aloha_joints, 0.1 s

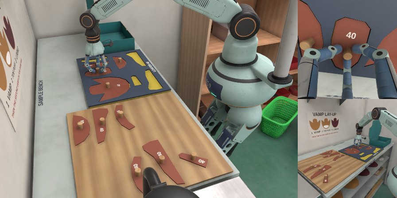R joints 22 54 63 4 58 -100, 584 -241 29, 0 2 -100, 25 97 2, 25, tips 0 -21 146, 18 10 146, -18 10 146. Torso joints 288. Base. Camera 640 859 621, -23 -78 -59, -96 28 -1
[0.388, 0.938, 1.093, 0.077, 1.006, -1.750, 0.18, 0.000, -0.021, 0.146, 0.018, 0.010, 0.146, -0.018, 0.010, 0.146, 0.288, 0.000, 0.000, 0.000]

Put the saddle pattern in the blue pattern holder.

[0.388, 0.938, 1.094, 0.077, 1.005, -1.750, 0.28, 0.000, -0.028, 0.146, 0.025, 0.014, 0.146, -0.024, 0.014, 0.146, 0.288, 0.000, 0.000, 0.000]
